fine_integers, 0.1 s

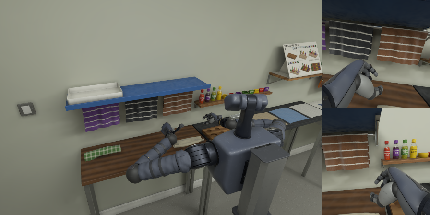R 559 -109 1038, 53 59 -61, 85 -33 42, 15, tips 15 26 124, 15 69 125, 6 44 73, -10 40 66, -21 39 59. L 550 159 1037, 58 -59 -57, -82 -40 -41, 18, tips 15 -24 124, 16 -70 125, 6 -43 74, -10 -40 66, -21 -39 59. Base. Camera -568 616 1816, 84 -29 -45, -32 -95 -1
55873,-10873,103753,-20793,-17337,-13272,1548,1505,2575,12355,1523,6893,12465,625,4352,7343,-985,4003,6571,-2101,3884,5920,55041,15865,103650,21106,-16406,13925,1801,1521,-2369,12423,1572,-7006,12511,576,-4334,7381,-979,-4021,6649,-2098,-3906,5941,0,0,0

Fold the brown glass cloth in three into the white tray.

56731,-10795,105945,-20154,-16021,-14435,1286,1493,2537,12362,1541,6815,12489,618,4381,7361,-1002,4012,6578,-2134,3966,5876,55795,16599,105914,20334,-15252,15194,1746,1517,-2404,12430,1556,-7022,12512,568,-4339,7396,-983,-4027,6668,-2162,-3884,5963,4,0,5
